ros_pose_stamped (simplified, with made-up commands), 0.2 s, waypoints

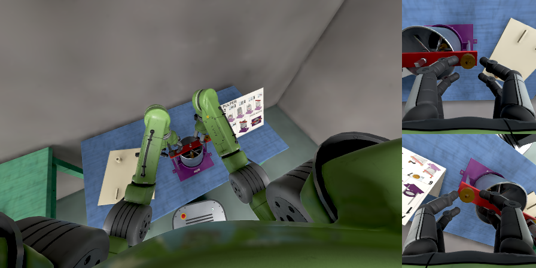R 450 -106 272, -1 0 -100, -68 73 0, 37, tips 18 -26 147, 18 27 147, -18 26 147, -18 -27 147. L 406 68 273, 0 0 -100, -20 98 0, 38, tips 18 27 146, 18 -27 147, -18 -27 146, -18 28 147. Base. Camera 99 -14 903, 50 -11 -86, -21 -98 0
right_pose: {position: {x: 0.4495, y: -0.1061, z: 0.2718}, orientation: {x: 0.367, y: -0.930, z: 0.001, w: 0.004}}
right_gripper: {position: 0.0373}
right_thumb: {thumb_x: 0.0183, thumb_y: -0.0264, thumb_z: 0.1469}
right_index: {index_x: 0.0184, index_y: 0.0269, index_z: 0.1469}
right_middle: {middle_x: -0.0184, middle_y: 0.0264, middle_z: 0.1469}
right_ring: {ring_x: -0.0184, ring_y: -0.0266, ring_z: 0.1467}
left_pose: {position: {x: 0.4064, y: 0.0683, z: 0.2726}, orientation: {x: 0.102, y: -0.995, z: -0.001, w: 0.002}}
left_gripper: {position: 0.0382}
left_thumb: {thumb_x: 0.0181, thumb_y: 0.0267, thumb_z: 0.1464}
left_index: {index_x: 0.0184, index_y: -0.0274, index_z: 0.1471}
left_middle: {middle_x: -0.0184, middle_y: -0.0271, middle_z: 0.1463}
left_ring: {ring_x: -0.0184, ring_y: 0.0275, ring_z: 0.1470}
base: {forward: 0.0000, left: 0.0000, turn_left: 0.000}

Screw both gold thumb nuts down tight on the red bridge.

right_pose: {position: {x: 0.4505, y: -0.1045, z: 0.2715}, orientation: {x: 0.378, y: -0.926, z: 0.000, w: 0.003}}
right_thumb: {thumb_x: 0.0183, thumb_y: -0.0265, thumb_z: 0.1469}
right_index: {index_x: 0.0184, index_y: 0.0268, index_z: 0.1472}
right_middle: {middle_x: -0.0184, middle_y: 0.0266, middle_z: 0.1469}
right_ring: {ring_x: -0.0184, ring_y: -0.0270, ring_z: 0.1467}
left_pose: {position: {x: 0.4077, y: 0.0692, z: 0.2716}, orientation: {x: 0.130, y: -0.992, z: 0.000, w: -0.002}}
left_gripper: {position: 0.0379}
left_thumb: {thumb_x: 0.0181, thumb_y: 0.0274, thumb_z: 0.1463}
left_index: {index_x: 0.0184, index_y: -0.0279, index_z: 0.1470}
left_middle: {middle_x: -0.0184, middle_y: -0.0275, middle_z: 0.1463}
left_ring: {ring_x: -0.0184, ring_y: 0.0279, ring_z: 0.1470}
base: {forward: 0.0000, left: -0.0002, turn_left: 0.000}
